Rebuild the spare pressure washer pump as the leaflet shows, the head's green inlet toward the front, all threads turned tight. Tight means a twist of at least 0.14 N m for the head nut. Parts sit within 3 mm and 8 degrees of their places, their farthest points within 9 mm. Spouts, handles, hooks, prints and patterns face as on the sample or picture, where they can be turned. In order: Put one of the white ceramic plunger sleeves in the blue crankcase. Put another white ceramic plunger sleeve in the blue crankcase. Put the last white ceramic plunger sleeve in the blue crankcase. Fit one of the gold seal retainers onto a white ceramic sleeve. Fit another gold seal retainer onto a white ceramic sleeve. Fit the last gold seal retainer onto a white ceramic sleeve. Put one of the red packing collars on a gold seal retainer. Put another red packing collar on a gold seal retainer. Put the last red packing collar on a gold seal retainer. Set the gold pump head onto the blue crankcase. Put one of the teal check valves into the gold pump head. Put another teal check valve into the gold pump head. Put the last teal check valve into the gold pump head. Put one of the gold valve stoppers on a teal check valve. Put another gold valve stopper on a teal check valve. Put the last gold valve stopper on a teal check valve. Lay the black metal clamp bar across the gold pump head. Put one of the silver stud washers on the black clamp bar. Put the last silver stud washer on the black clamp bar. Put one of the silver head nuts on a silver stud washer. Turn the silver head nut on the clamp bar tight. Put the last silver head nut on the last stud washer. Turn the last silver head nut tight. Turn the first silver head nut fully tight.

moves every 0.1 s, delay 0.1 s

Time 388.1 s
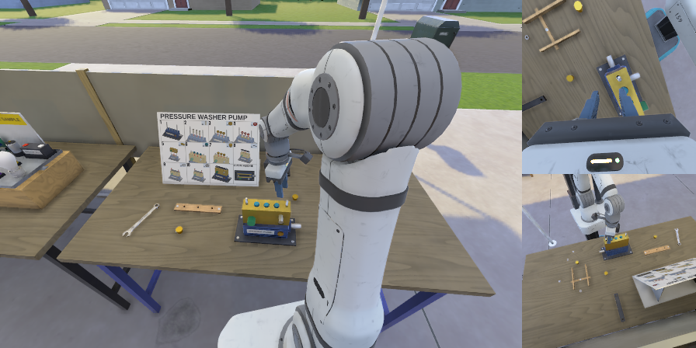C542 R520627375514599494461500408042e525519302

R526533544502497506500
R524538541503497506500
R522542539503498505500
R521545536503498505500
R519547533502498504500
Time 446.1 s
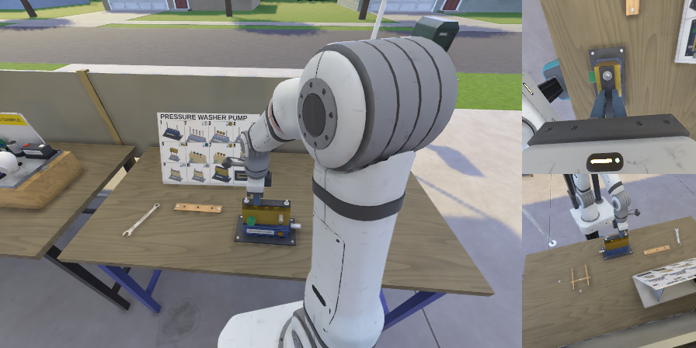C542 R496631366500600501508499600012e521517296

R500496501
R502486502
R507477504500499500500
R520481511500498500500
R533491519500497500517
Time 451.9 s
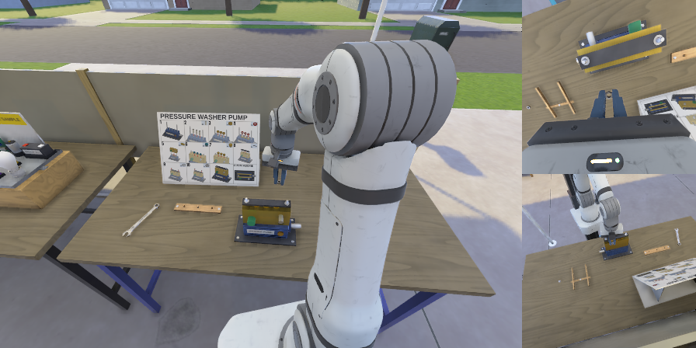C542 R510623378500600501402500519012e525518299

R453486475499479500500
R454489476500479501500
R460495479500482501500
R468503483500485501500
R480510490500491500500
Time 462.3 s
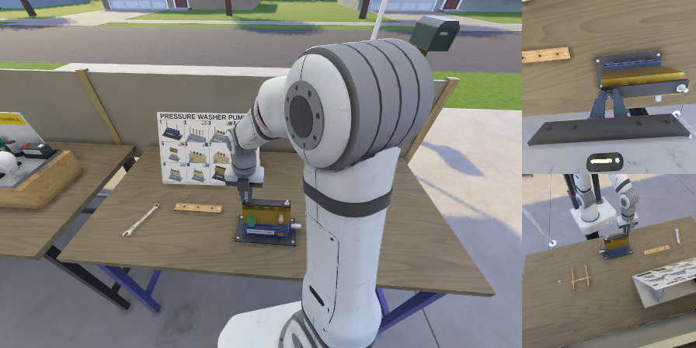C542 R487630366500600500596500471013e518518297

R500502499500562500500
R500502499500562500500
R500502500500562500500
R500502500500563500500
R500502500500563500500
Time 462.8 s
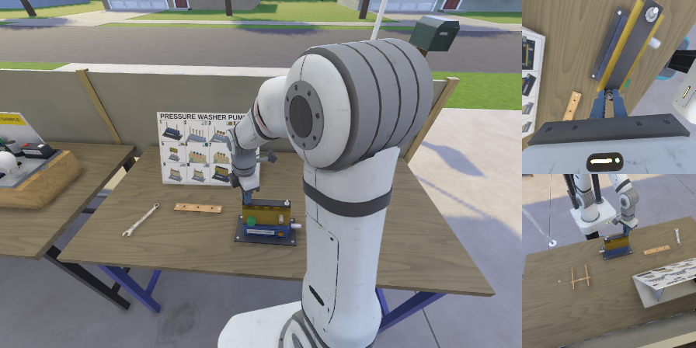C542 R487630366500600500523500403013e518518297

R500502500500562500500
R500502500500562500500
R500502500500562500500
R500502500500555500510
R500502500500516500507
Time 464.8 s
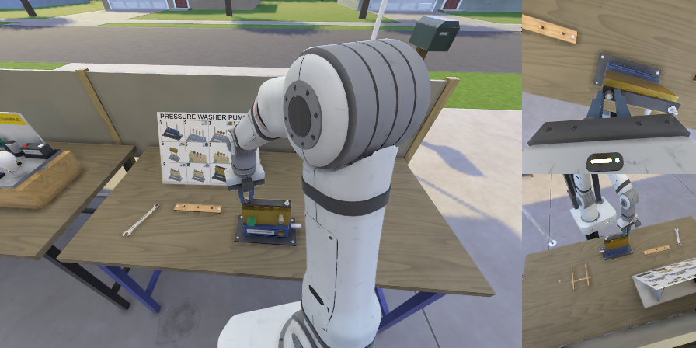C542 R487631366500600500589500546020e518518297

R500499499500439500500
R500500500500439500500
R500500500500439500500
R500500500500439500500
R500500500500439500500
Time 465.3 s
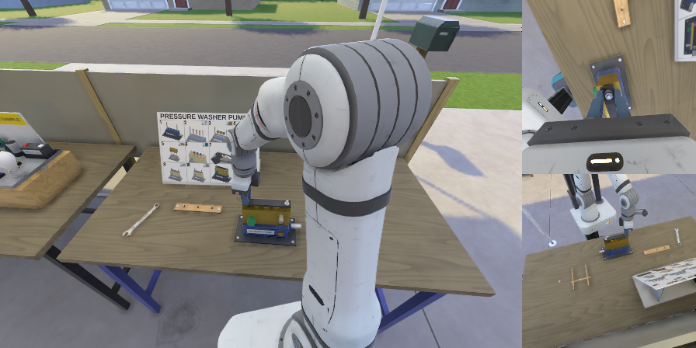C542 R487631366500600500504500600020e518518297

R500500500500439500500
R500500500500439500500
R500500500500439500500
R500500500500439500500
R500500500500440500480
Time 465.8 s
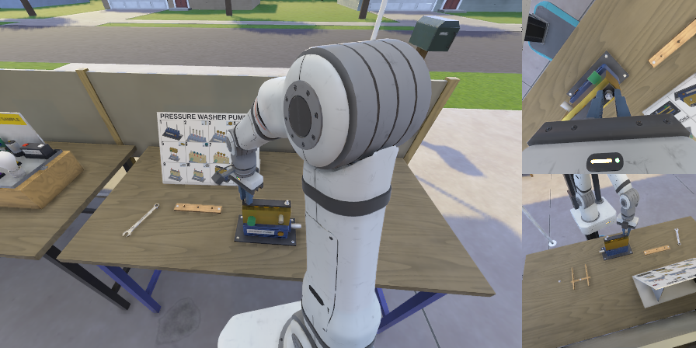C542 R487631366500600500422500562020e518518297

R500500500500440500500
R500500500500443500500
R500500500500462500500
R500500500500484500500
R500500500500497500500
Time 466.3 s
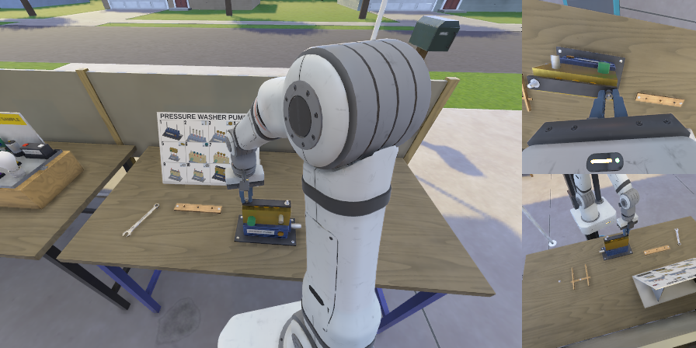C542 R487631366500600500402500482013e518518297

hold
hold
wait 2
R500500500500523500500
R500500500500547500500
R500500500500560500500
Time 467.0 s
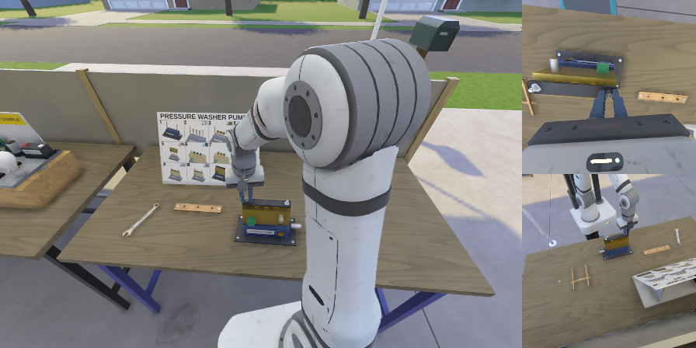C542 R487631366500600500401500511013e518518297

R500500500500560500500
R500500500500561500500
R500500500500561500500
R500500500500561500500
R500500500500561500500
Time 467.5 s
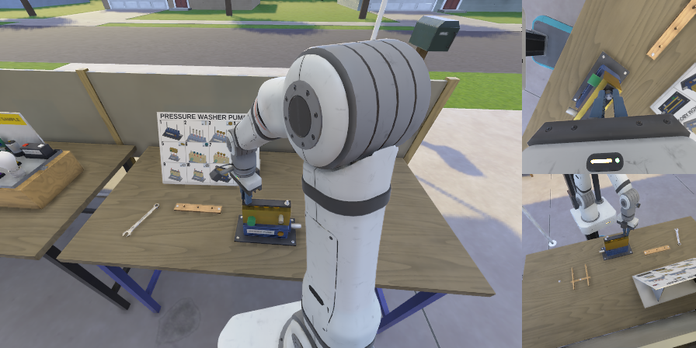C542 R487631366500600500459500591013e518518297

R500500500500561500500
R500500500500561500500
R500499500500561500500
R500499500500561500500
R500499500500561500500
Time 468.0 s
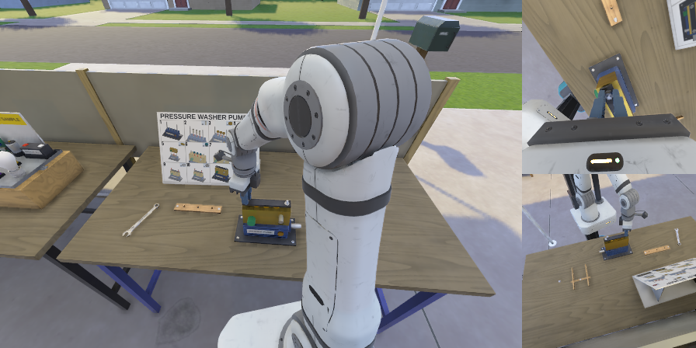C542 R487631366500600500559500581013e518518297

R500499500500561500500
R500499500500560500500
R500499500500560500500
R500499500500561500500
R500499500500561500500
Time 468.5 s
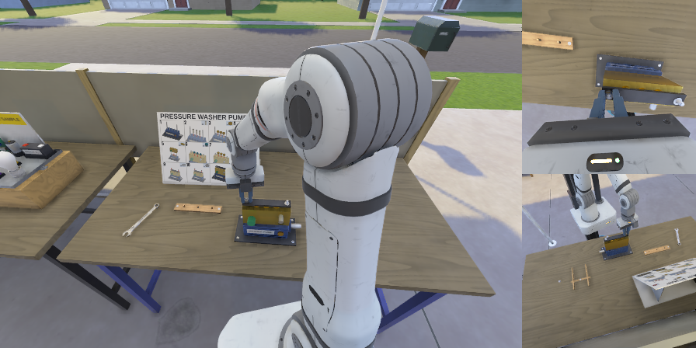C542 R487631366500600500600500490013e518518297

R500499500500561500500
R500499500500561500500
R500499500500561500500
R500499500500561500500
R500499500500561500500
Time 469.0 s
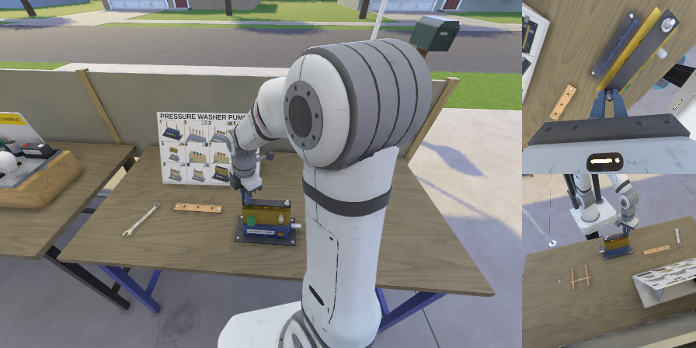C542 R487631366500600500542500409013e518518297

R500499500500561500500
R500499500500561500500
R500499500500561500500
R500499500500561500500
R500499500500553500510
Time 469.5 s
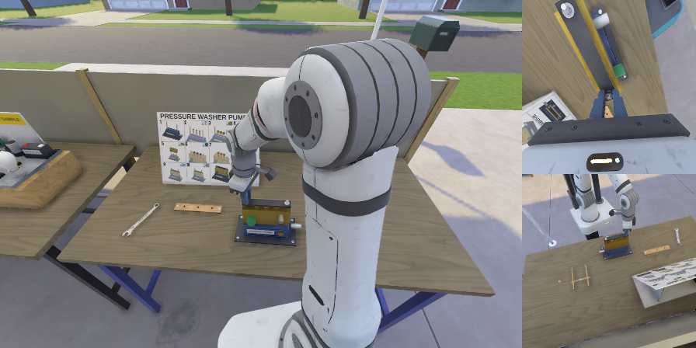C542 R487631366500600500451500413013e518518297

R500499500500515500507
R500499500500472500500
R500500500500445500500
R500500500499439500500
R500500499499439500500
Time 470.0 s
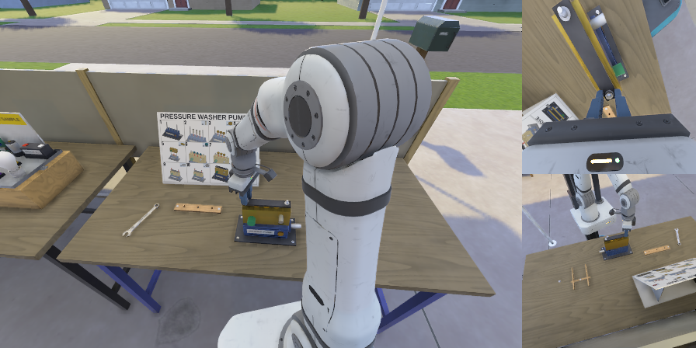C542 R487631366500600500476500403020e518518297

R500500500500439500500
R500500500500439500500
R501500500500439500500
R500500500500439500500
R500500500500439500500
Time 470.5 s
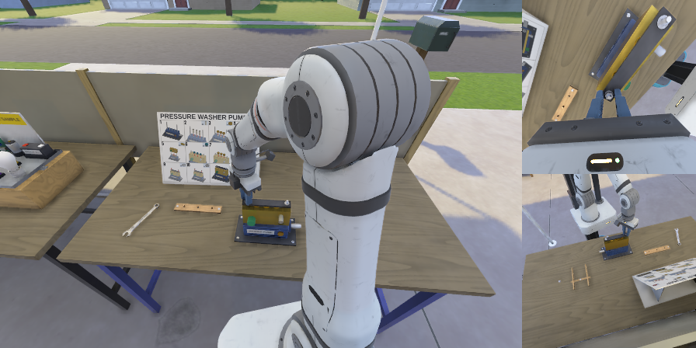C542 R487631366500600500572500431020e518518297

R500500500500439500500
R500500500499439500500
R500500500499439500500
R500500500500439500500
R500500500500440500500
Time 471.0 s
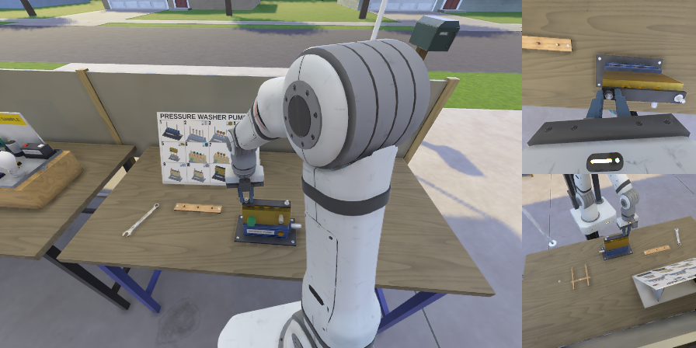C542 R487631366500600500596500528020e518518297

R500499499500440500500
R500499500500439500500
R500500500500439500500
R500500500500439500500
R500500500500439500500
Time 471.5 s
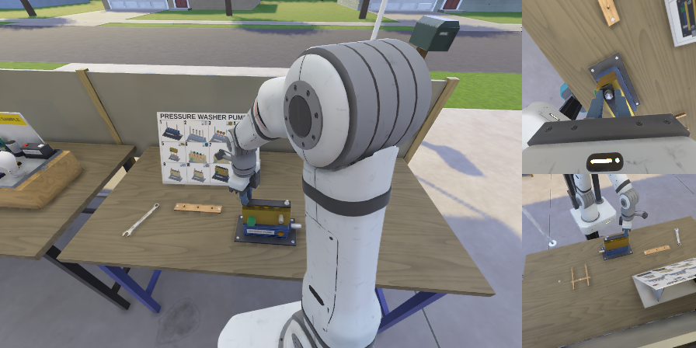C542 R487631366500600500525500597020e518518297

R500500500500439500500
R500500500500439500500
R500500500500439500500
R500500500500439500500
R501500500500439500500
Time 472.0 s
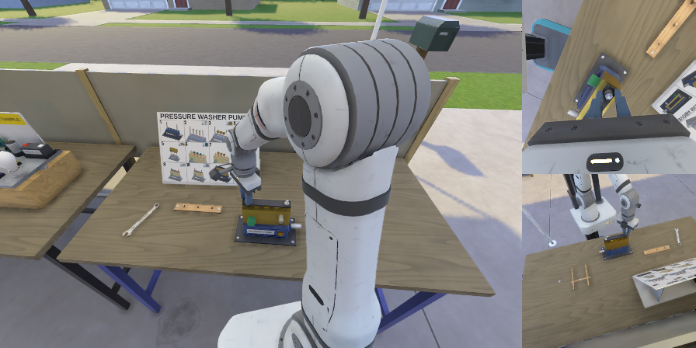C542 R487631366500600500429500570020e518518297

R500500500500439500480
R500500500500440500500
R500500500500443500500
R500500500500462500500
hold
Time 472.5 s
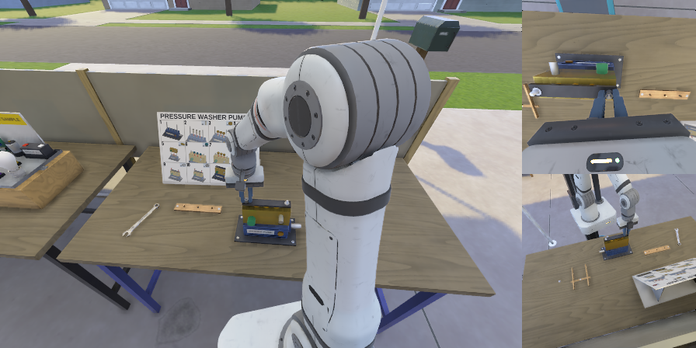C542 R487631366500600500401500484013e518518297

hold
R500500500500500500500
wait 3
R500500500500523500500
R500500500500547500500
R500500500500560500500
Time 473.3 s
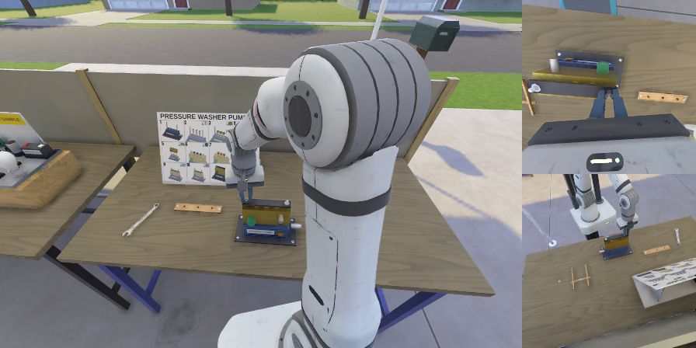C542 R487631366500600500401500511013e518518297

R500500500500561500500
R500500500500561500500
R500500500500561500500
R500500500500560500500
R500500500500561500500
